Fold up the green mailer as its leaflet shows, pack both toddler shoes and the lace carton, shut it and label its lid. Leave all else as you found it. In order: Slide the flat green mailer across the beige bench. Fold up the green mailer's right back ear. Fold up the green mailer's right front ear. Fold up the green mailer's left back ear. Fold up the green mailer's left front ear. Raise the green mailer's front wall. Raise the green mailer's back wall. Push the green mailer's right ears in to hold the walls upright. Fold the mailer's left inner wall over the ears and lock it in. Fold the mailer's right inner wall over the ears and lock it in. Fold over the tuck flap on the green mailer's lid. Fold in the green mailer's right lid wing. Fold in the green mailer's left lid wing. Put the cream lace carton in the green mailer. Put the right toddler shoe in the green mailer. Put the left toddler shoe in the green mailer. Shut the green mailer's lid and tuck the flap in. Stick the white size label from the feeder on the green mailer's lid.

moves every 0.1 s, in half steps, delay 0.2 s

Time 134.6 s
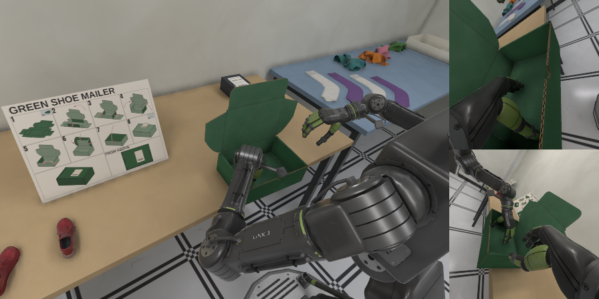C541 R595643438463593496408462492041t548539621i522598624m504590629r487583624l471577609e703623420 L544680417500600503458502409096t515512623i521394624m504394625r488393622l472397603e513643323

Rt489522482i501508492m500511491r499517486
Rt491507496i501506493m500507493r499507493
Rt495502500m500506494r500503497l499503496 Lt501500500
Ri500503497l500502498 Lm500512503
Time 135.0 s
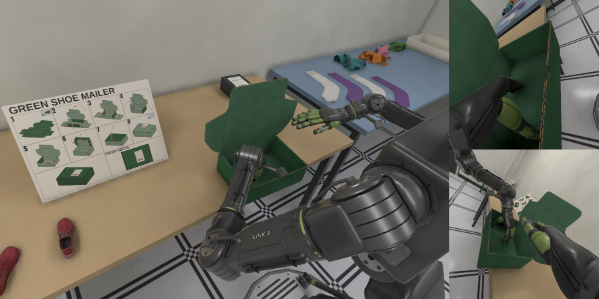C541 R594643438463593496408462492027t560601576i526639602m504648608r483642601l461619589e703623420 L544680417500600502458502409096t515512623i521394624m504393625r488393622l472397603e513643323

hold
R496492501500502500500t500501499 L497510494
R489468508502510502500 L499492504
R484444515502518502500 L502478514490496502500
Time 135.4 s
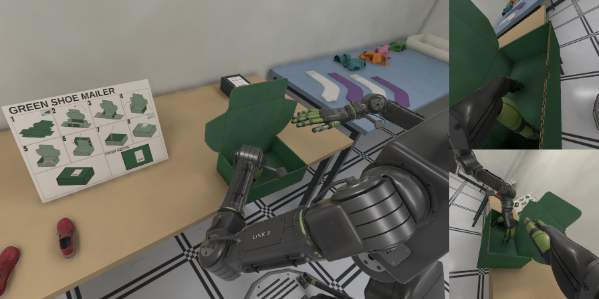C541 R594643438463593496408462492031t555603575i527644597m504654602r482645598l460623585e703623420 L544680417500600502458502409096t515512623i521394624m504393625r488393622l472397603e513643323

R481428519500522502500t501500500l500500499 L505478517494482501500m499506501
R479422521500524502500 L506486515498468500500t499500500m500493499
R479422519503524504500 L508494511500462500500m500490498
R477424520503526504500 L508496511500462502500m500491498
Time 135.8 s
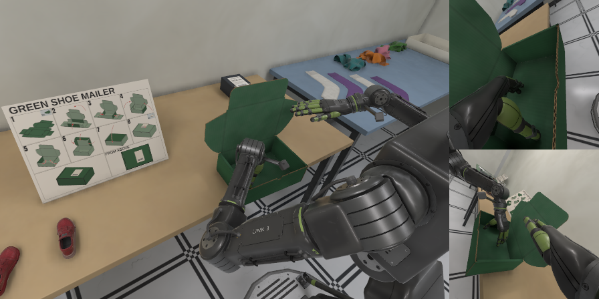C541 R591633442461592501408461502030t556604574i527644597m504654602r482645598l460623585e701621424 L545677420500600499463499407096t516512623i521394624m504405628r488393622l472397603e513642327

R469430519501526504500t498501500 L508496511500462502500
R459438521501528504500l500500501 L508496513500462500500m500498499
R448452518502528502500 L506498513500462500500
R440462515502528502500t500500499 L506500511500462500500
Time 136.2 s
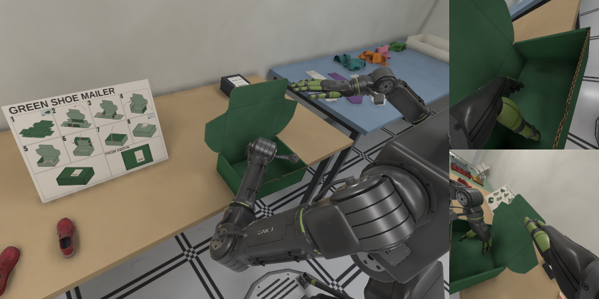C541 R586616447460591509411459519031t557603575i527644597m504654602r482645598l460623584e692620432 L547676423500600498491498400096t515512623i521394624m504395626r488393622l472397603e520646330

R431474513503530504500t501500500 L506500513500462500500
R425484512503530504500t500500499l500500499 L501498520500466502500
R421492510503528504500t499500500 L485498537500480502500
R418496509503528504500t499500500l500500499 L471498551
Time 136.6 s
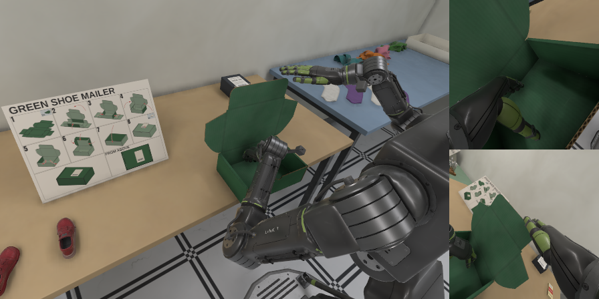C541 R573608452462590519418457537030t556604574i527644597m504654602r482645598l460623585e672622441 L548677426501600498520498402096t515512623i521394624m504394625r488393622l472397603e528650334

R416498509503528504500 L464498556
R420496508503526504500l500500501 L466498556
R434496506503522504500 L466498556
R452496503503518504500 L472498545
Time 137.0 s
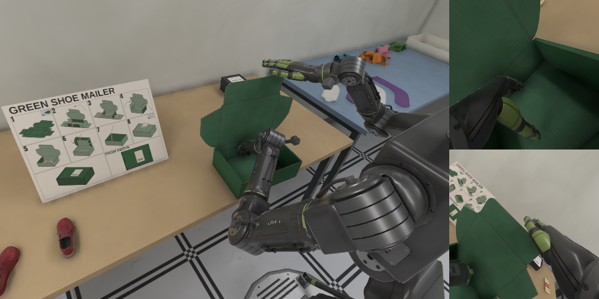C541 R556607455464589527429455554030t555604574i527644597m504654602r482645598l460623585e648623442 L543676436500600498529498404096t515512623i521394624m504394625r488393622l472397603e530648342

R478496501 L490500516
R496498499 L507506491
L511520482
L508526487
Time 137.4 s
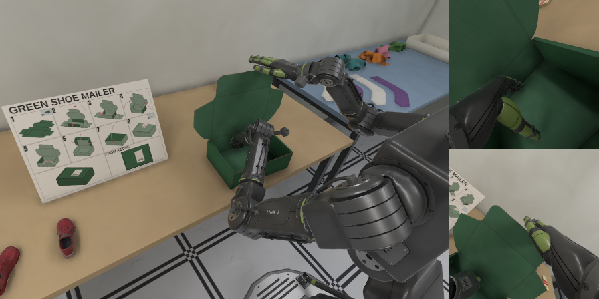C541 R545607456467588533437453562030t555604574i527644597m504654602r482645598l460623585e636623440 L537677445501600498529498404096t515512623i521394624m504394625r488393622l472397603e530644349

R500498498 L503518493
L501514494
hold
Lm501501502
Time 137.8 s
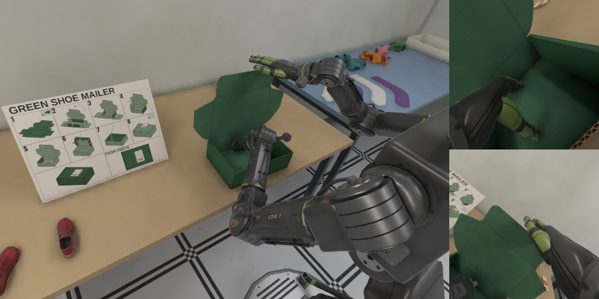C541 R545607456466588533437453562030t555604574i527644597m504654602r482645598l460623586e636623440 L539679443500600500529500404096t515512623i521394624m503393624r488393622l472397603e531646346

hold
hold
R502498500
Lm501501501
hold
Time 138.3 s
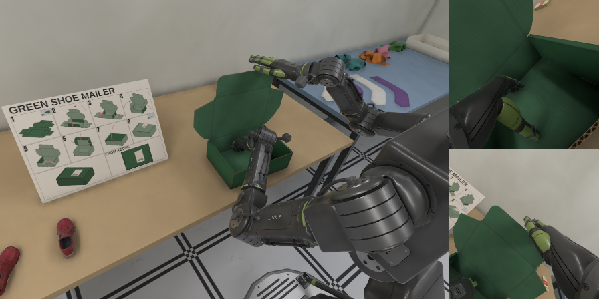C541 R545607456466588533437453562030t555604574i527644597m504654602r482645598l460623586e636623440 L539679444499600501529501404096t515512623i521394624m503393625r488393622l472397603e531646346

Lm502501501
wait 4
Lm501500502
hold
hold
R502508498
R501522496
R501534492 Lm501500500
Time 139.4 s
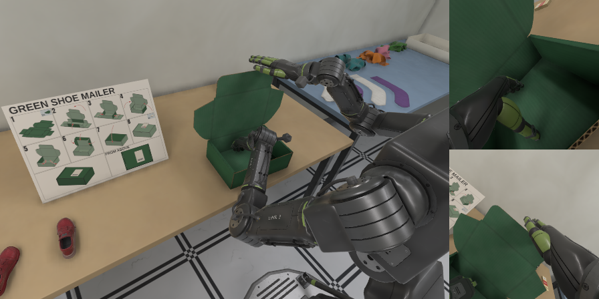C541 R545607456466588533437453562030t555604574i527644597m504654602r482645598l460623586e636623440 L539679443499600502529502404096t515512623i521394624m504394626r488393622l472397603e531646346

R502536490
R509526482
R518514471
R523512462r500498502l500498502
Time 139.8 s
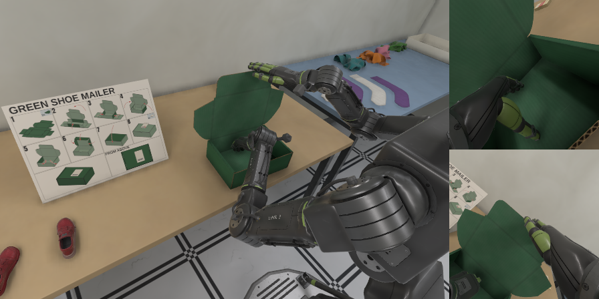C541 R545613455466588533437453562030t555604574i527644597m504654602r482645598l460623586e638627438 L539679444499600502529502404096t515512623i521394624m504394625r488393622l472397603e531646346

R523512462
R523516462r500498502l500498502
R523520462r500500499l500498501
R523530462i500498502r500501498
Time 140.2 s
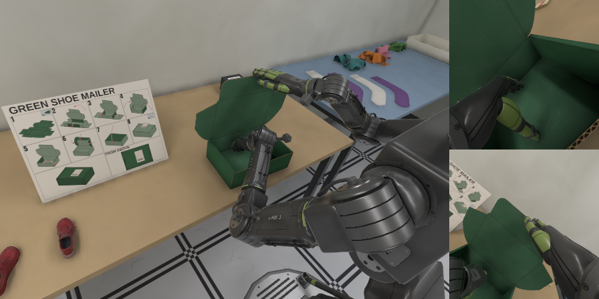C541 R549615448465587534437451561031t555604574i527645595m504654602r483645598l460624584e641630437 L539679443499600501529502404096t515512623i521394624m504393625r488393622l472397603e531646346

R523544464m500501499l500497503
R518560473i500496504l500495505 Lm501501501
R510576484i500496505r500499501l500494507e537526480
R502590500i500496504m500498502
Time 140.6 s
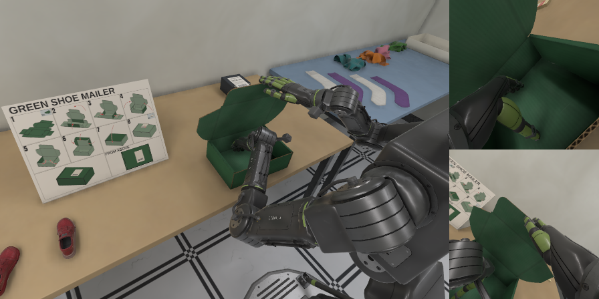C541 R554619439464587535438450560032t555604574i527646593m504656600r483646596l460625581e644634434 L539679443499600501529501404096t515512623i521394624m504393625r488393622l472397603e531646346

R496588511t502500500i500497504m500497503l500497504 Lm501503501
R489586522i499496504r500499501 Lt501500500m501504501
R488568524t500501499i499496504m500498502r500500501
R491556518t497502500i500496505r500499502l500497504 Lm501504502
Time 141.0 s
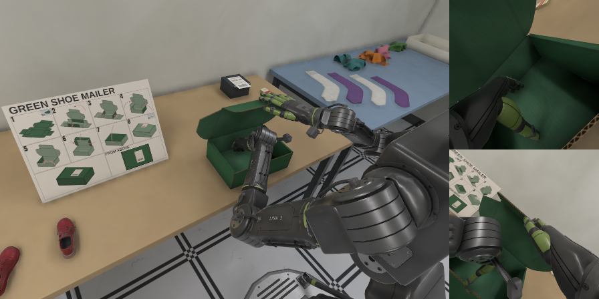C541 R556633437465587535437450560031t557603575i527643596m504655600r483645597l460622585e652640429 L539679443499600501529501404096t515512623i521394624m504392625r488393622l472397603e531646346

Rm500494508r500496506
Ri500498504m500491512l500501499 Lm501505502
R499522504t498500500i500497504m500490513l500502498
Rt501500500r500493510
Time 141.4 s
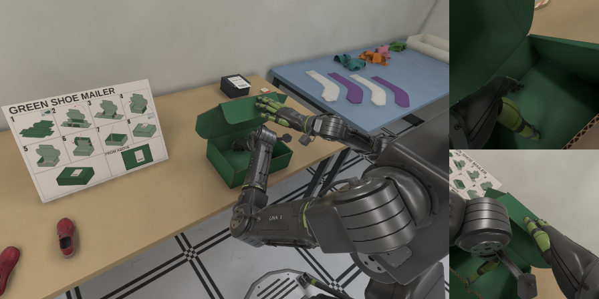C541 R554640440463585536439448559033t556604574i527643597m504661592r482651589l460621588e655642427 L539679443499600501529501404096t515512623i521394624m504392625r488393622l472397603e531646346

Rt501500500i499495505m500489513r500492509 Lm501505501
Ri500501499r499493508
Ri500503496m499490510r499494506
Rm499492508r499497503
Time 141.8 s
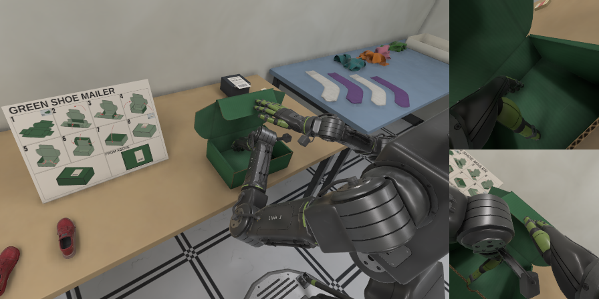C541 R554642440464586535438450560029t556604574i527640601m505656598r483646596l460623585e655642427 L539679443499600501529502404096t515512623i521394624m504393625r488393622l472397603e531646346

Rr500498501
Rm499496504r500500499
Rm499498503r500501497
Rm499499502r499502496
